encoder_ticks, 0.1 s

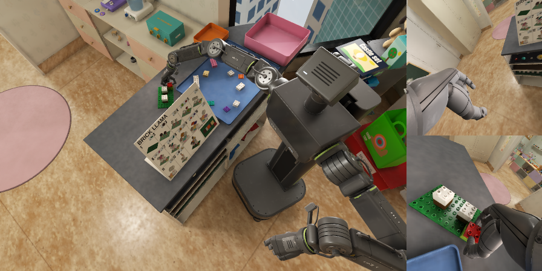R joints 55 79 -95 41 147 -41 -37, 382 -697 30, -8 23 -97, 91 -39 -17, 17, tips 14 18 90, 14 58 92, 5 37 55, -9 35 49, -18 34 44. L joints 134 90 -102 134 94 -81 31, 381 299 361, 0 0 -100, -97 26 0, 30, tips 13 -10 104, 12 -69 105, 5 -37 63, -8 -34 55, -17 -32 50. Torso joints 719. Base. Camera 555 240 1157, -16 -42 -89, -89 45 -6
2676,2948,962,2510,3719,1583,1628,17,14,18,90,14,58,92,5,37,55,-9,35,49,-18,34,44,3571,3073,892,3569,3118,1125,2403,30,13,-10,104,12,-69,105,5,-37,63,-8,-34,55,-17,-32,50,719,0,0,2048

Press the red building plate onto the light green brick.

2664,2938,966,2495,3733,1582,1616,13,13,20,89,14,55,91,5,37,56,-9,35,50,-18,34,45,3571,3072,892,3569,3118,1126,2403,30,12,-10,105,12,-69,105,5,-37,63,-8,-34,54,-17,-32,50,719,0,0,2048
